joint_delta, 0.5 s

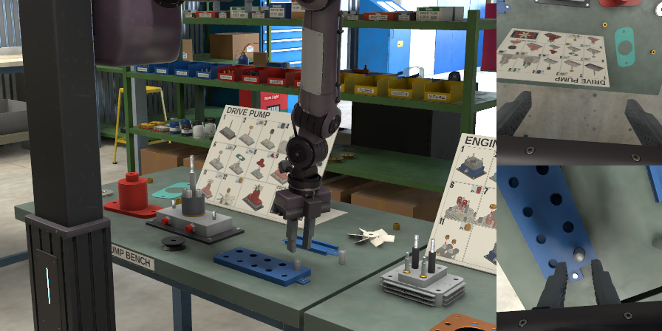R joints -3 91 -66 111 -19 -12 -155, 187 -401 72, 4 12 -99, 95 -31 0, 28. L joints 140 15 -124 87 -76 49 154, 504 90 550, 0 0 -100, 0 100 0, 110. Torso joints 921. Base. Camera -908 -1270 574, 71 66 -23, 68 -74 -1

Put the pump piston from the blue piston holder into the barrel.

R498444500445500496478500 B500500500
